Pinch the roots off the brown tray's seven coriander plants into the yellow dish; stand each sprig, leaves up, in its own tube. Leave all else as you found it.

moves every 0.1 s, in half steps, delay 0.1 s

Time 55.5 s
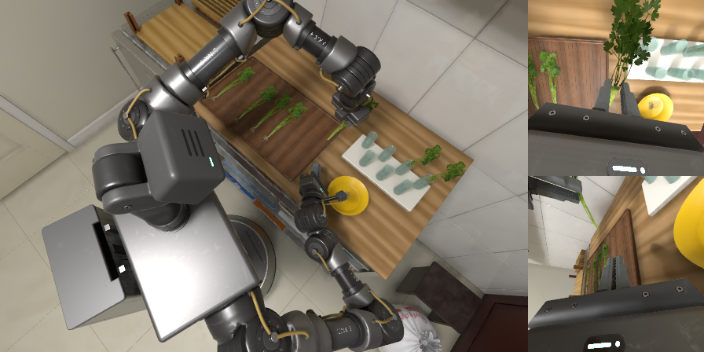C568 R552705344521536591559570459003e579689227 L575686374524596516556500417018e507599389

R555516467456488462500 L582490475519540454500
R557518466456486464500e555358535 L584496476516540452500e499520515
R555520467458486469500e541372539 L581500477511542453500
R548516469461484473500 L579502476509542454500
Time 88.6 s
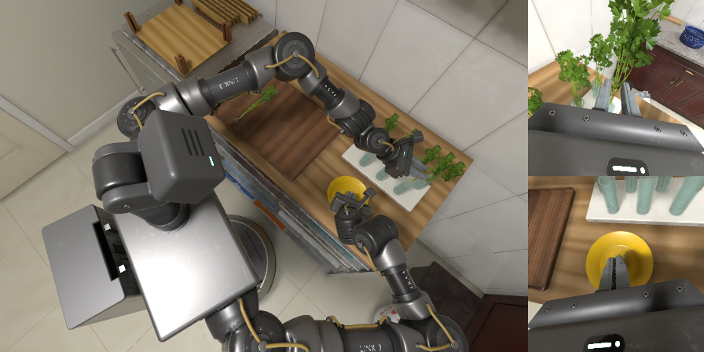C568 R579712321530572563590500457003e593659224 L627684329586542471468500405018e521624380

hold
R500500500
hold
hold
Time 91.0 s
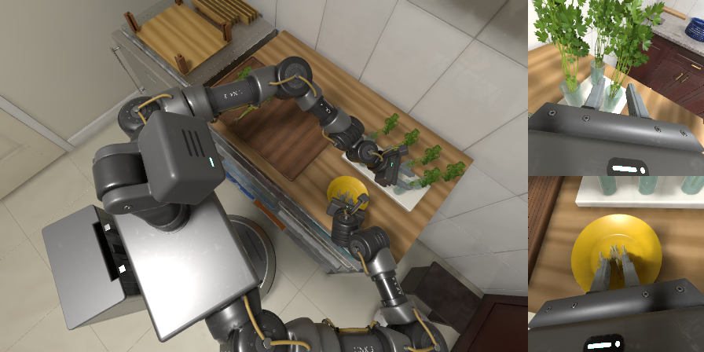C568 R579725321529572563591500458022e589670219 L627703328586542471468500405037e522641379

R492472482 L458484514
R486456474 L435474527500498500500
R480448469502502501500 L417472533501498503500
R472436466505504504500 L403478547504492512500
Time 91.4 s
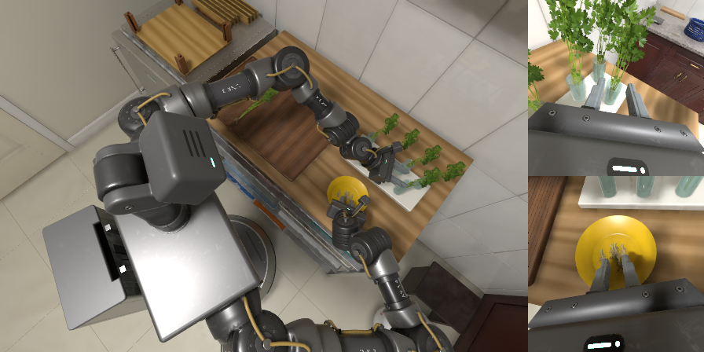C568 R577720317529572563591500458022e591666218 L620701331586542471468500405037e518637386

R466432470510508508500 L394488561505486521500e454430562
R458440493522512515500 L392502573508478531500e457422546
R451458516531518520500 L393514582508474537500e462426533
R451478533536518524500 L394518584508470541500
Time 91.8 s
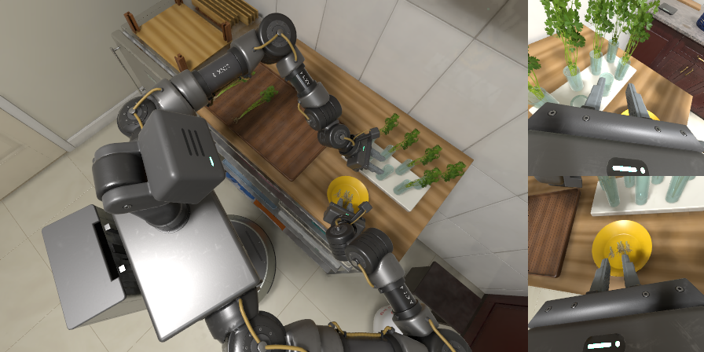C568 R571708313529568567588508454022e593657218 L599698342582553480477500403037e509624398

R454488545537518527500 L393520586506470543500
R455494545536516528500 L393520586505470544500e470440512
R455492545538514531500 L391520587503468544500e467458520
R459490542538512531500 L393518588501468543500e462474528
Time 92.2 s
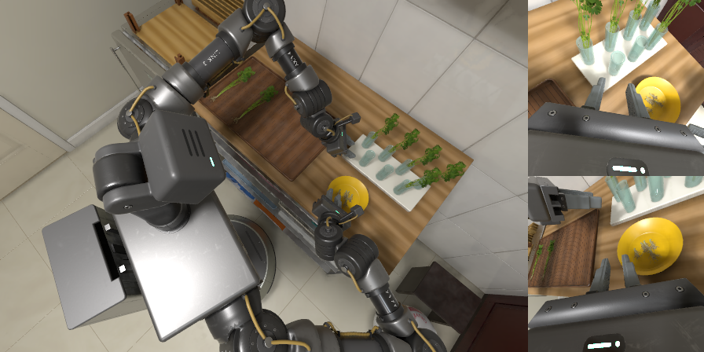C568 R561705320527555579578536448022e587673215 L578702359567574497496499400037e502612403

R461490543537512533500 L390522589497468544500e458482533
R462490544537510533500 L393520588494468545500
R462492544536510535500 L391520587492468544500e452494538
R463494542534508534500 L391520586490468543500e445512546
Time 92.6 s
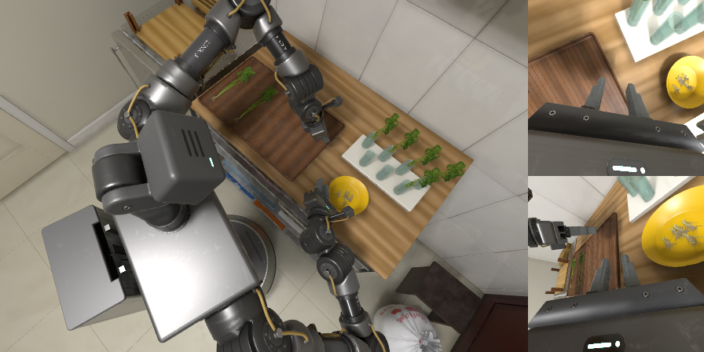C568 R553703329522541589563564455022e568701211 L557705375543590507517499402037e493607409

R463492542534506536500 L392520584489468541500
R462494544534502536500 L391520586487470542500
R461492541531500537500 L393518586485470539500
R463494537527500536500 L394518584483470539500e435530544
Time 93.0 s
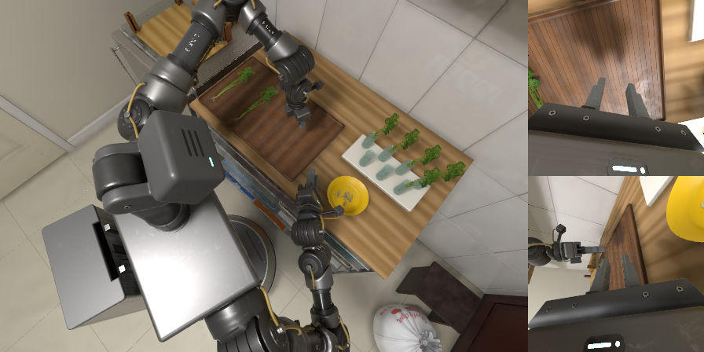C568 R545702337517525595542585470022e550715213 L536709391516599506537499407037e482609418

R467494532524498532500e463520518 L398516579482470536500
R469496531523496530500e472516517 L404516573481472534500
R474496529520496527500e477514517 L414514566481476529500
R478494524516496525500 L425514559482478525500
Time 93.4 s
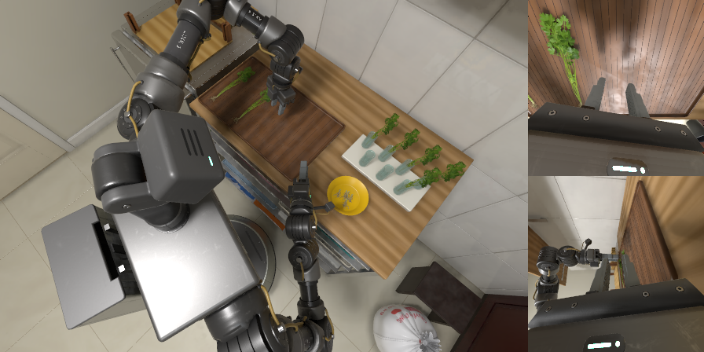C568 R539701343512514598523596484022e542720217 L517712405494600496553500415037e469614425

R480496518513496522500 L434510550485480522500
R481498516511496517500 L446508542487484517500
R484498513510498514500 L456506533491488514500
R489498511508498512500 L465506525492492510500
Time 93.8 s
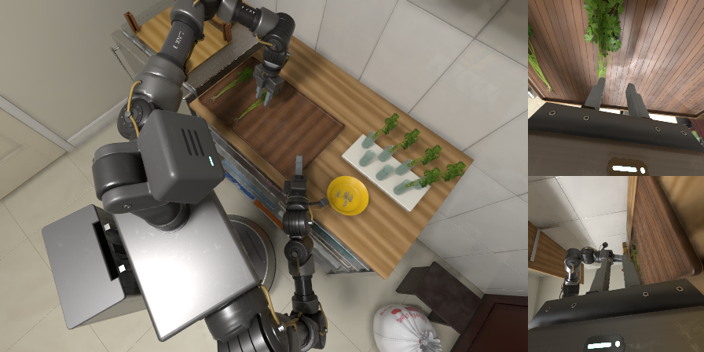C568 R534700348508504600506600496022e538722220 L502715417479596480566499425037e463618428

R493498506505498508500 L476504519495494509500
R497498503 L488502510496496505500
L497500503
hold
